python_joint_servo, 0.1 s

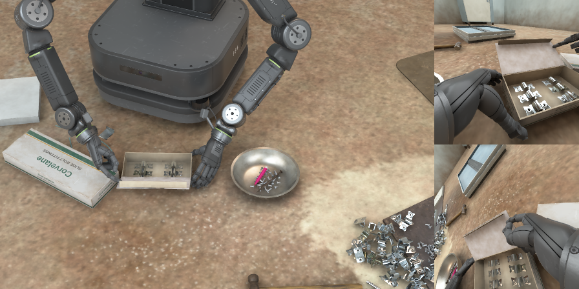R joints 66 11 -131 61 -126 -17 -45, 493 72 105, -30 91 -30, 82 8 -56, 0, tips 27 66 80, 24 93 102, 5 34 54, -8 32 49, -18 32 46. L joints -16 41 -31 90 139 8 -49, 373 225 23, 26 -62 -74, -92 -39 0, 81, tips 13 19 99, 18 -99 99, 3 -98 101, -11 -99 97, -24 -95 80. Torso joints 110. Camera 1614 775 1482, -66 -25 -71, -36 93 1
right.servo_j([1.155, 0.192, -2.289, 1.064, -2.193, -0.300, -0.791])
right.gripper.move(0.000)
right.move_thumb(0.027, 0.066, 0.080)
right.move_index(0.024, 0.093, 0.102)
right.move_middle(0.005, 0.034, 0.054)
right.move_ring(-0.008, 0.032, 0.049)
right.move_little(-0.018, 0.032, 0.046)
left.servo_j([-0.281, 0.711, -0.539, 1.575, 2.425, 0.141, -0.854])
left.gripper.move(0.081)
left.move_thumb(0.013, 0.019, 0.099)
left.move_index(0.018, -0.099, 0.099)
left.move_middle(0.003, -0.098, 0.101)
left.move_ring(-0.011, -0.099, 0.097)
left.move_little(-0.024, -0.095, 0.080)
torso.move(0.110)

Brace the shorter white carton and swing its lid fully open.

right.servo_j([1.194, 0.281, -2.264, 1.185, -2.191, -0.269, -0.835])
right.move_thumb(0.027, 0.065, 0.079)
right.move_index(0.024, 0.094, 0.101)
right.move_middle(0.005, 0.034, 0.053)
left.servo_j([-0.350, 0.666, -0.401, 1.559, 2.308, 0.000, -0.902])
left.move_thumb(0.013, 0.012, 0.102)
left.move_index(0.018, -0.091, 0.103)
left.move_middle(0.003, -0.092, 0.104)
left.move_ring(-0.011, -0.093, 0.101)
left.move_little(-0.023, -0.090, 0.084)
